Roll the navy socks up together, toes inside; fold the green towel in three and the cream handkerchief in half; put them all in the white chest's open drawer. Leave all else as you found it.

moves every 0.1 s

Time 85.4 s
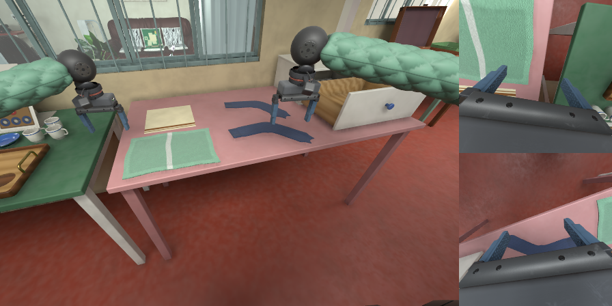C541 R548574379500600500401500485110e661537325 L387589387500600500401500485110e317551283

R500499499 L500499499
R499500500500502500500 L504499503
R498502503500505500490 L510500508500501500490
R495507508500509500500 L520502518
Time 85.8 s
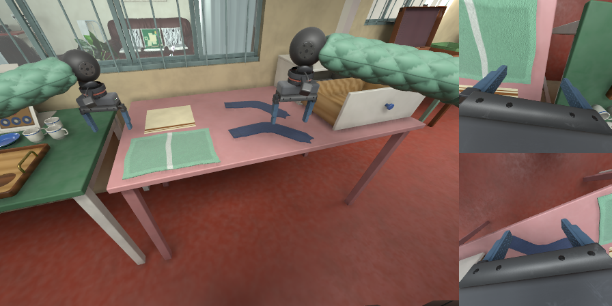C541 R547575380500600500401500490100e660537326 L390589390500600500401500486101e318551286

R492511513500514500490 L530504527500502500480
R489515517500520500500 L541506538500502500500
R487517520501524500490 L548506544501503500490e540503556
R487519521501526500500 L552507548501503500500e545501557
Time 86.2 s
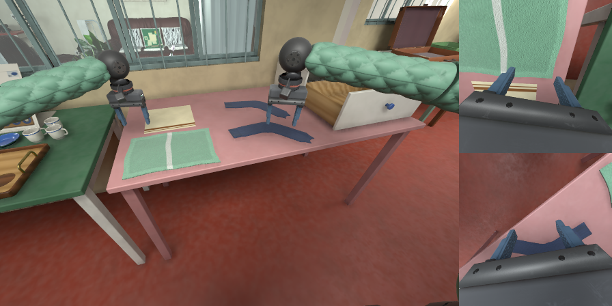C541 R542583388500600500402500519080e656538331 L407593406500600500401500489080e329553303

R486518521500526500490 L553506548501503500490
R486518521500525500500 L552507548501503500500
R484518521501525500490e481505519 L553507549501503500490
R485519522501526500500e480505519 L553507550501503500500e561504550
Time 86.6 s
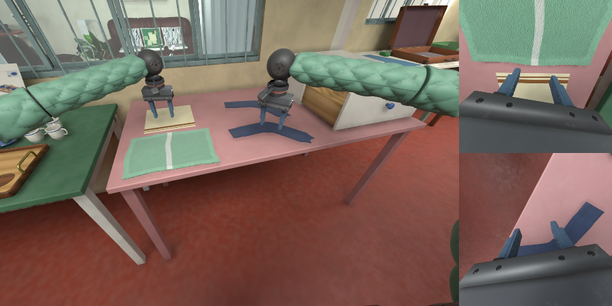C541 R536591397500600500415500553060e649540338 L428596427500600499400500493060e349553323

R485518522501527500490e479508519 L553507550501504500490e565501546
R486517520501524500500e480508518 L548506545e563501541
R487516517501522500500 L544506540501503500500
R490511513500517500500 L533504531
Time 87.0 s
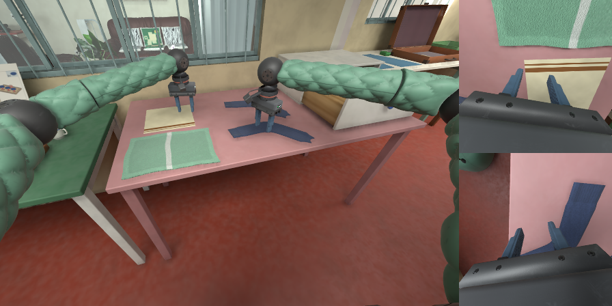C541 R531598405500600500438500578050e642542343 L447599445500600499400500498050e372553339

R492507508500511500500 L522502521501502500500
R495502504501506500500 L510500511
L504499504
L500498500
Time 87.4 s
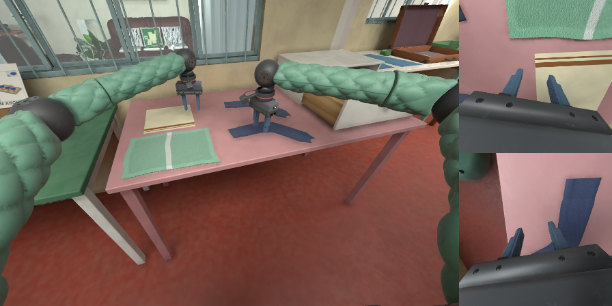C541 R529600407500600500444500583050e640543345 L452600449500600500400500499050e381553343

hold
hold
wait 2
R499497499 L498497498
hold
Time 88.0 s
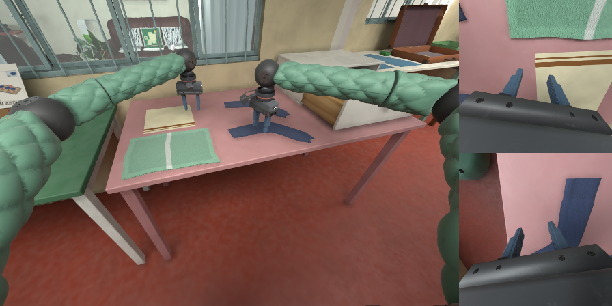C541 R530600407500600500444500583050e640543345 L452600449500600500400500499050e381553343

hold
hold
hold
R498499498
R497499498e493496505
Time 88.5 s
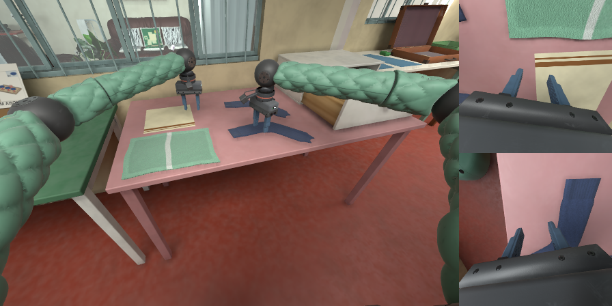C541 R529600407500600500444500583050e640543345 L452599449500600500400500499050e381553343

R495499498500499500500e491490506
R494499498e490485506
R494500498499499501500e492482504
R496500498e490477504
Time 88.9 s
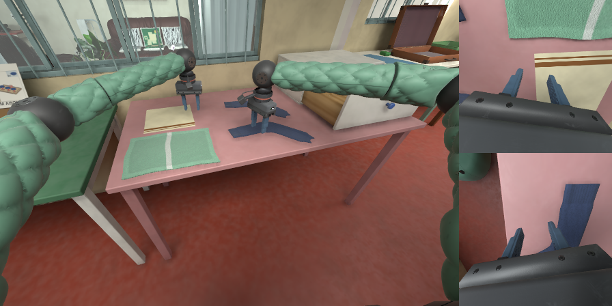C541 R527600406500600499443500582050e638536346 L452600449500600500400500499050e381553343

R497500499e489475504
Re489473503
R500500499e489473502
R503499500e490474501
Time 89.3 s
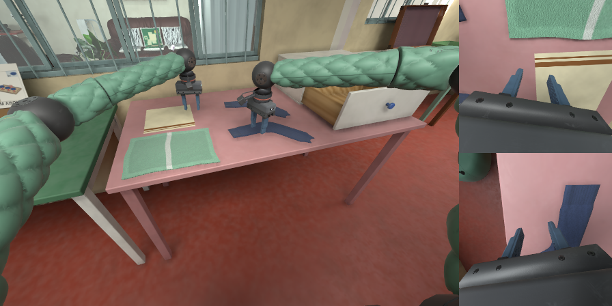C541 R527601406499600499443500582050e636523345 L452599449500600500400500499050e381553343

R504498501e490478501
R505497501500501500500e491481501
R504498501e491486502
R503498500501501499500e492491503
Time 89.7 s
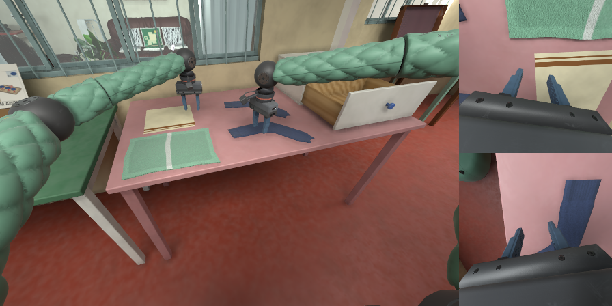C541 R529601407499600499444500583050e634514343 L452600449500600500400500499050e381553343

R501499499e493497504
R500498499
hold
hold
hold
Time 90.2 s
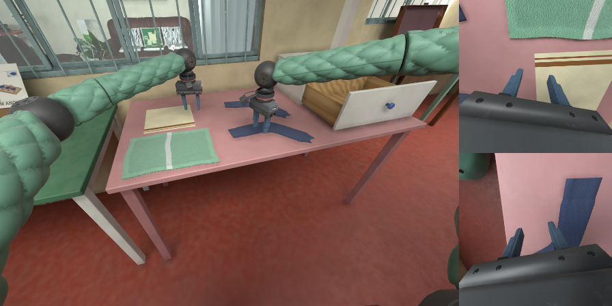C541 R529601407500600500444500583050e634512343 L452600449500600500400500499050e381553343

B501499500
B503494501
B506488503
B510481505
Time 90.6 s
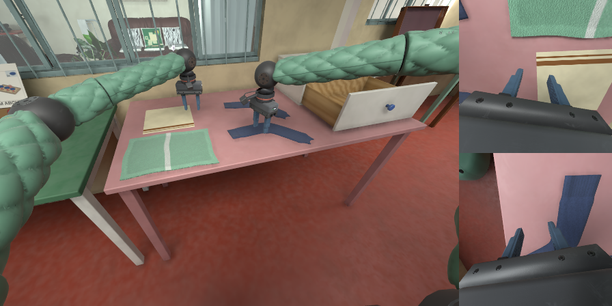C541 R530601408500600500444500583050e634512343 L452599449500600500400500499050e381553344

B514474505
B517467506
B520462508
B523458509
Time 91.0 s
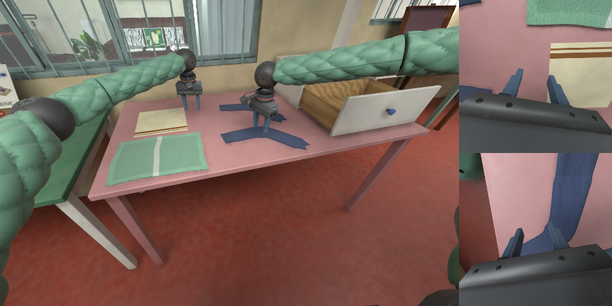C541 R530601408500600500444500583050e632512341 L452600449500600500400500499050e380553343

B526453510
B528449510
B528448511
B529447511
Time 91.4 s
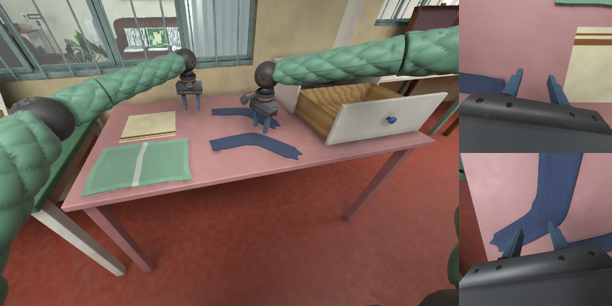C541 R530601407500600500444500583050e632512340 L452600449500600500400500499050e379553342

B529445511
L499498498 B529445511
B528449511
B527450510
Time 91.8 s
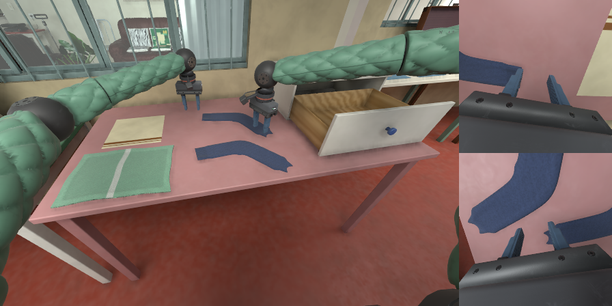C541 R529601407500600500444500583050e632512341 L451599449500600500400500499050e378553342

B524455509
B522458509
B520463508
B516470506
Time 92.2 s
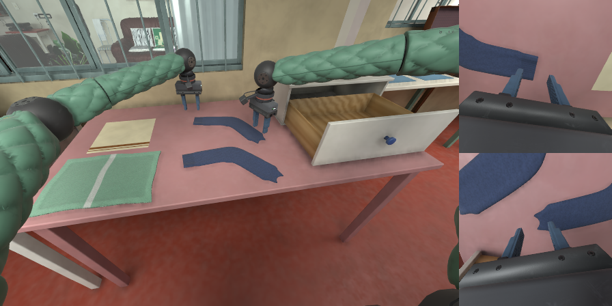C541 R529601407500600500444500583050e632512341 L451600449500600500400500499050e379553342

B513476504
B509484503
B505491502
hold
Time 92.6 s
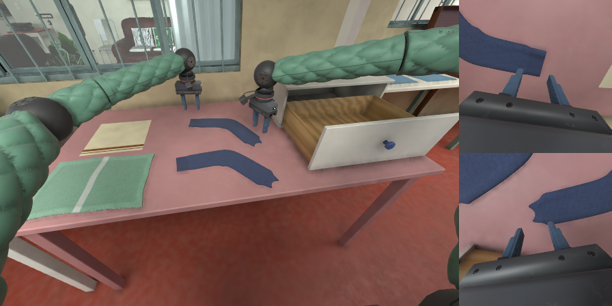C541 R529601407500600500444500583050e633512342 L451600448500600500400500499050e379553342

hold
hold
hold
hold
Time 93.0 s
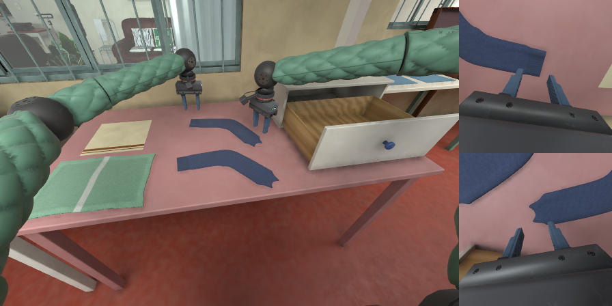C541 R530601407500600500444500583050e634512343 L452600449500600500400500499050e381553343

R499503499 L499503499
R498507498 L498508498
R497513498 L497516498
R497519498 L497522498
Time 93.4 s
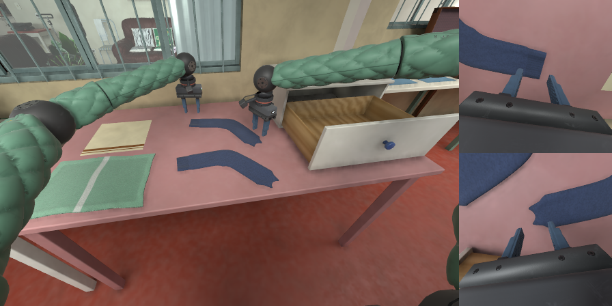C541 R529605407500600500444500583050e633514344 L451605449500600500400500499050e380555343

R497523498 L497525498
R498523498e491512510 L498524498
R498517499 L498519499
R498510498 L498512499
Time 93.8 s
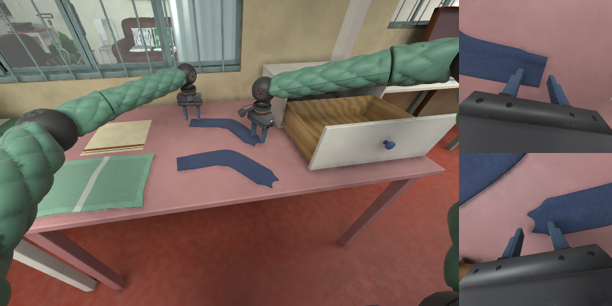C541 R528614407500600500444500583050e632517346 L450614449500600500400500499050e380560342

R498504498
L499500498
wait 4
L500499499
hold
L500498499
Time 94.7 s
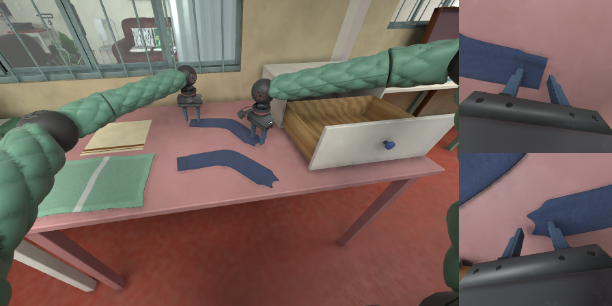C541 R528615407500600500444500583050e632518346 L450615449500600500400500499050e380562342

hold
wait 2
R499501500 L499501500
R498504501 L498505501
R496509501 L496510503e510507503
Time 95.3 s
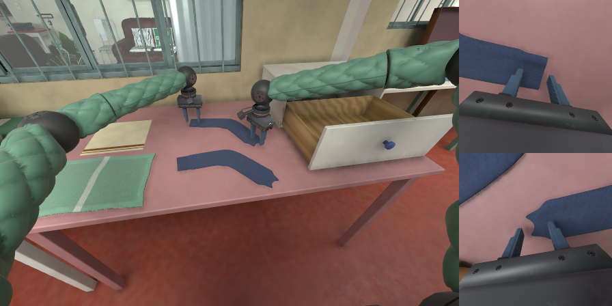C541 R528617407500600500444500583050e631518347 L450617449500600500400500499050e380562343

R495512502 L495513504e511507504
R495510502501501500500 L496510503
R496507501501501500485 L499507501500501500485
R497506502 L501507500
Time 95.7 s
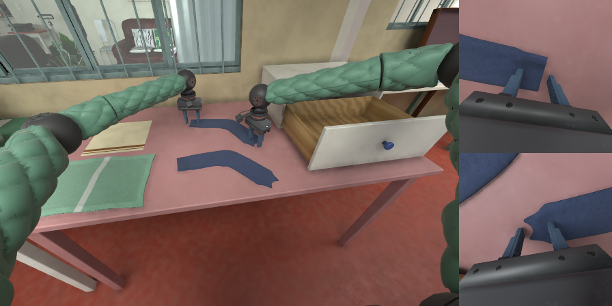C541 R526620409500600502445499583038e629520349 L449620451501600500400501500049e381564344

R496506504499500500472 L504507500500500501470
R496506505 L505507500
R496506505499500499490 L505507500500499501490
R496506506499500499490 L507507499500500501490
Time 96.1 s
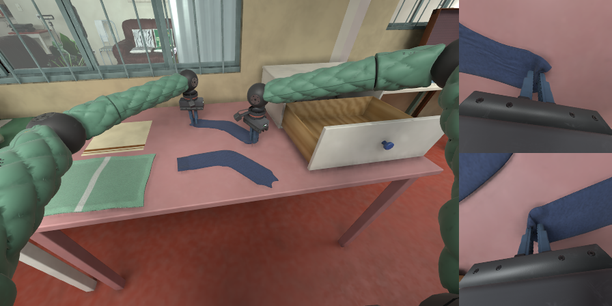C541 R524620412500600501445499583009e627521351 L452620452501600500400501499009e383564345

R496506505499500499495 L507507499500500501495
R497506504499500500495 L506507499
R498506502 L504507499
L503507498
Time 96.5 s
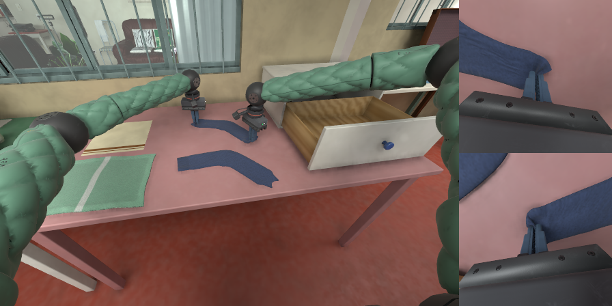C541 R523620414499600500445499583003e626521352 L454619452500600500400500499004e384564346

hold
hold
hold
R500501498 L501501496
R500493496500499499500e497498501 L501494493
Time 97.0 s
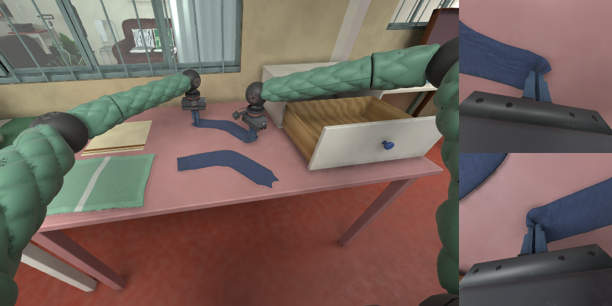C541 R523619413500600500445500583003e626521352 L454619451500600500400500499004e384564345

R500480492e499492498 L502481488500499500500
R500467488500498500500e503487495 L502467482500498500500e493487498
R501459481500498500500e506485492 L501457474500498500500e489483495
R501460476500497500500e508487491 L501460467500497500500e486487493
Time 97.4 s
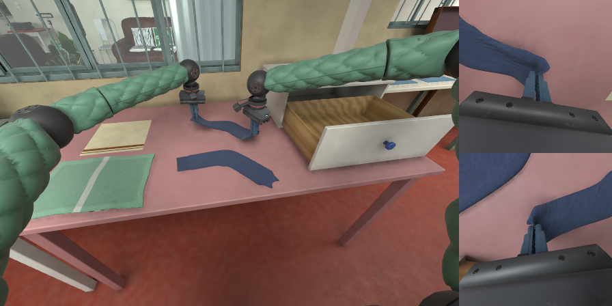C541 R523607407500600500442500582003e628515347 L455607442499600500400499497004e379558342

R501471471500497500500e508492492 L500471461500497499500e481495491
R502482467500496500500e510496492 L500483456499496499500e477500489
R503492461500495499500e511500492 L499493449499495500500
R504498457500495500500e512501491 L499499444499495500500
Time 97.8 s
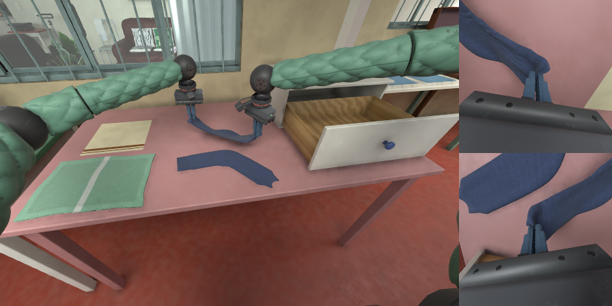C541 R525601393500600501437499578003e635511342 L455600424500600501400500491004e367555336

R504501455499495500500 L499502443500495500500
R504502455499495500500 L499503442499495500500
R504504457499495500500 L499505444499495500500
R504505460500495500500e508504494 L499506448499495499500e480509484
